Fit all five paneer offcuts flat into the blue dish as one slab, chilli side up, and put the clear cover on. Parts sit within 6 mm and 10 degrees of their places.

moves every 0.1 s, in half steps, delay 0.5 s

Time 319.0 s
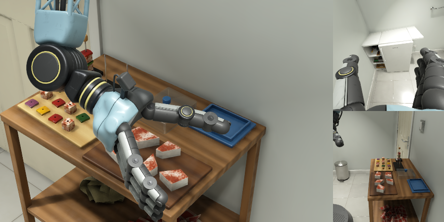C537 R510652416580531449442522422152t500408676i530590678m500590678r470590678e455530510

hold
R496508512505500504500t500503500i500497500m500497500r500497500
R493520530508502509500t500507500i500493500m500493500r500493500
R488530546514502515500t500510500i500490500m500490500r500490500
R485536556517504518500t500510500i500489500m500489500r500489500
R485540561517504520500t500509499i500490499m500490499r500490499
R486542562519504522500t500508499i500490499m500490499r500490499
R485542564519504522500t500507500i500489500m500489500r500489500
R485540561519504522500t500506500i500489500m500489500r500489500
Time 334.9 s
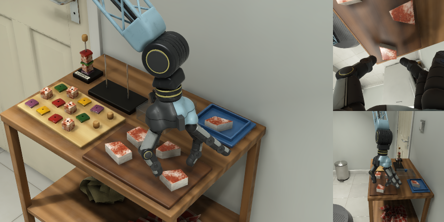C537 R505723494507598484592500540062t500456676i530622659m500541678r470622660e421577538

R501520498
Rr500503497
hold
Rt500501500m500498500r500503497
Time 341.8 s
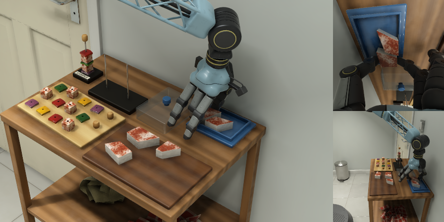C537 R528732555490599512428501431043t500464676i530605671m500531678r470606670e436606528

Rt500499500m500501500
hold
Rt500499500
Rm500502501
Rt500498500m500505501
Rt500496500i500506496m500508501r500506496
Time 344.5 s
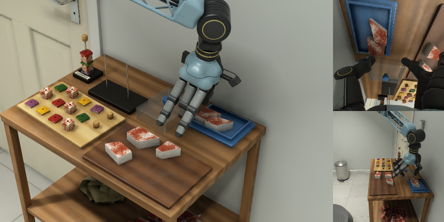C537 R516723547487599507451500413070t500452676i530624657m500546678r470622659e421599536

R411502446494440498500
R412502447494440498500
R417500448493444500500e400512503
R432500457494454501500e420508500
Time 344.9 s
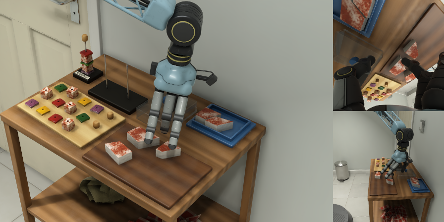C537 R497723536486599498494497400070t500452676i530624657m500546678r470622659e403598541

R451502468496466499500e447494500
R475500484497482500500e479486502
Re496490502
hold
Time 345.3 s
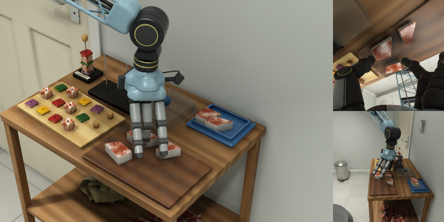C537 R479723524490599490537494407070t500452676i530624657m500546678r470622659e382599543

hold
R502520497t500501500m500499500r500502498
R505540494t500503500i500498502m500495500r500501499e526506499
R505542494t500501500i500501500m500499500r500503498e536492502
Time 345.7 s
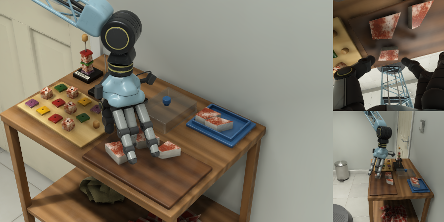C537 R470723519493599486555492417070t500452676i530624657m500546678r470622659e375597543

R503530500t500503500i500499501m500496500r500502498e526490502
R500516500t500500501i500501499m500501500r500503497e510502500
Rt500500501
Rt500499500i500503497
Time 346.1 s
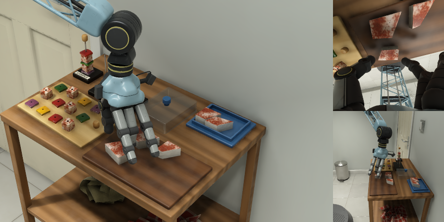C537 R470726518493599485555492417070t500452676i530624657m500545678r470622660e378599543

R501500498t500502500i500502498m500498500
Rt500506499m500494500
Rt500509500m500491500
Rt500507500i500503497m500499500
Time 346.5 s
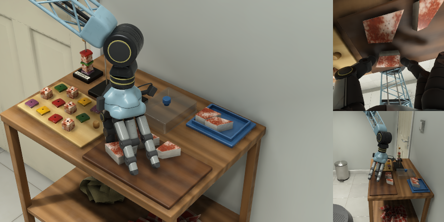C537 R471732518492599486555492417065t500454676i530622659m500543678r470624658e381598543

Rt500503499i500502498m500495499r500498502
Rt500503499i500498501m500494499r500493506
Rt500503499i500496503m500491498
Ri500496503m500493499r500492506
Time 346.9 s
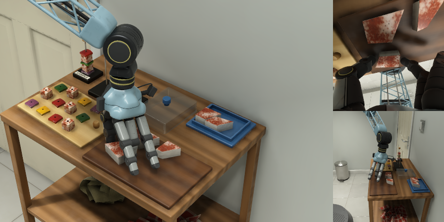C537 R471732518493599486555492417061t500456676i530621660m500540678r470624657e381598543

Rt500504499i500499501r500492506
Ri500501499r500492506
Rr500492505
R500496500
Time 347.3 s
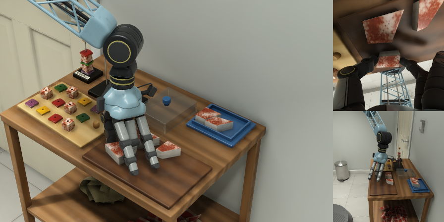C537 R471732518493599486555492417055t500459676i530618663m500538678r470621660e381598543

R500476500500502500500i500498502r500496502
R503456502500506500500i500495503r500497502
R522450514500526500500
R544454525500550500500i500498501
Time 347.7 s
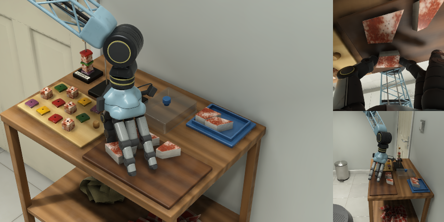C537 R471732518493599486555492417054t500460676i530613666m500537678r470612667e381598543

R562468537502570501500i500497502e568480499
R569482542502578501500i500496502
R568490543502582501500
R569488544502582501500
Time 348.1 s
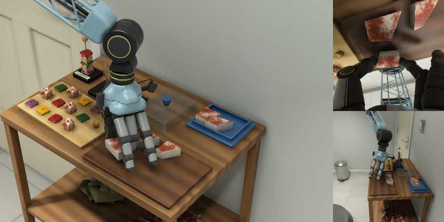C537 R472726518492599486552492415054t500460676i530611668m500537678r470606670e383592544

R569490544502582501500e570498487
R568490543502582501500
R568492543501582498500
R568492543501582498500
